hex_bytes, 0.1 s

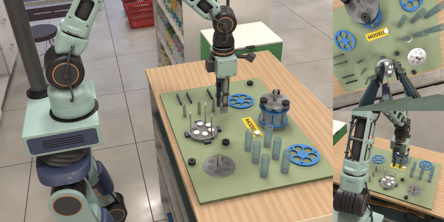R 132 690 1034, 0 100 0, 16 0 -99, 28. Base. Camera 832, -4 56 83, 100 7 0

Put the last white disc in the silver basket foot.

8598118237FD807717C5B800800800
